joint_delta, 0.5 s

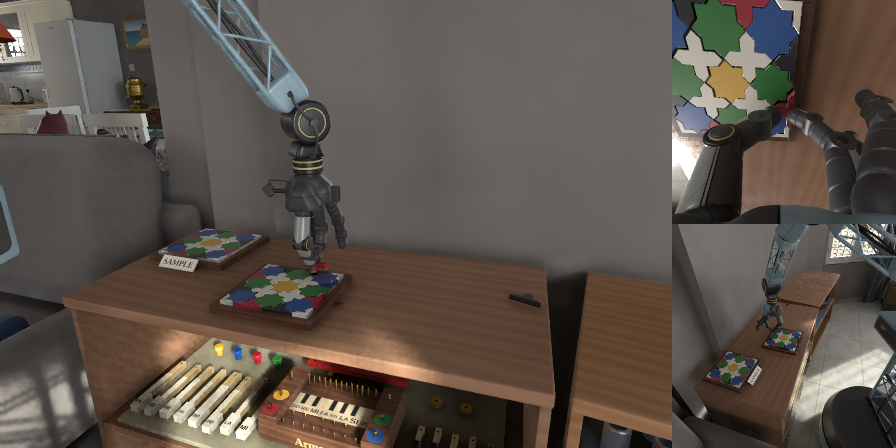R joints 15 55 -28 99 40 36 -47, 620 -393 63, 1 -1 -100, 94 -33 1, 6, tips 0 -15 176, 30 94 176, 0 14 178, -30 94 176. Torso joints 510. Base. Camera -278 -477 422, 95 4 -31, 3 -100 -4

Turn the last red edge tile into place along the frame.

R513504516506511479485494t500508496i500500500m500485494r500500500 B500500500
